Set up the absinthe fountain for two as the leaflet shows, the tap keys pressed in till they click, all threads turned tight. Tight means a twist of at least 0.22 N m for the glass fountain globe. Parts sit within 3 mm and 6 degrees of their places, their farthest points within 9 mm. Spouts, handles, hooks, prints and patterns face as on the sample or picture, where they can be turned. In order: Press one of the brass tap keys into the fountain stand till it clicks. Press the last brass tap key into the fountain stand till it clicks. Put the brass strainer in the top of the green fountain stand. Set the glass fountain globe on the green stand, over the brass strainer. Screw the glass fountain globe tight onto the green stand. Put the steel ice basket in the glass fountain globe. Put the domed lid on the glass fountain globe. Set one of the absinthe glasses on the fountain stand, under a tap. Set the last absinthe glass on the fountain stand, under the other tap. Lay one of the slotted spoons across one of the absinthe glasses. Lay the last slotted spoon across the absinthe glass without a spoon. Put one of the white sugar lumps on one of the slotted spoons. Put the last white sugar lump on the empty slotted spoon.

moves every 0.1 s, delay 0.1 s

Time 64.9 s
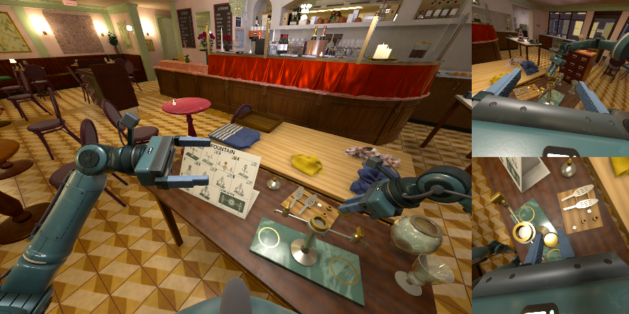C537 R580602323466586537572498570029e638545239 L488554320599507511510512401110e403598265 E500536

R477500481499493501500
R486501489500496500500
R493500495500498500500
hold
hold
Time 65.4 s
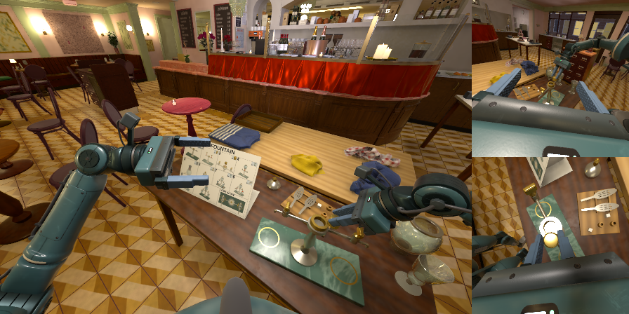C537 R573602317462586534566499575029e638544239 L488554320599507511510512401110e403598265 E500536

hold
hold
R496502504
R491503508
R488505512
R487506512
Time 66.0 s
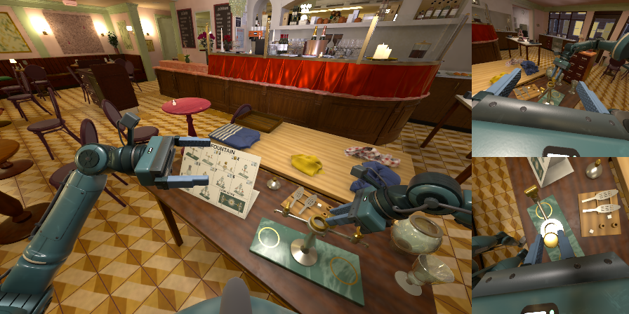C537 R570603320462586534566499575029e637552243 L488554320599507511510512401110e403598265 E500536

R490509508
R496510504501500500500
R500509501
R500507500
hold
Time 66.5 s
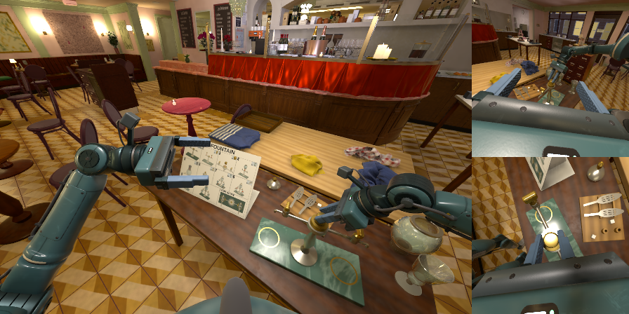C537 R567607322462586534566499575029e635558246 L488554320599507511510512401110e403597265 E500536

hold
R500500499
hold
R500501500
R500503500
R500505500
